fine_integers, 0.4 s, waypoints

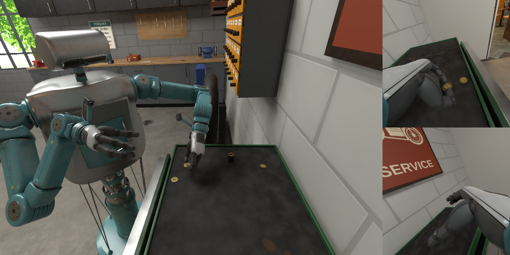R 475 6 1197, 51 81 -28, 86 -47 21, 96, tips 15 -12 123, 21 106 124, 4 106 125. L 460 186 994, -17 -42 -89, -90 43 -3, 11, tips 18 -28 107, 18 -64 109, 6 -44 65. Camera 898 -126 1460, -69 54 -49, 64 77 -5
47454,624,119732,-18022,-12694,-15234,9600,1500,-1199,12308,2123,10561,12426,403,10631,12534,46015,18646,99403,14558,-23131,3880,1090,1784,-2786,10704,1784,-6383,10882,635,-4368,6525

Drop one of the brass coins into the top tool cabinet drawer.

47461,624,119723,-18020,-12692,-15232,9600,1500,-1198,12308,2123,10560,12426,403,10630,12534,45818,15818,101335,15025,-25885,3799,0,1734,-3098,10537,1864,-5863,10670,633,-4370,6514
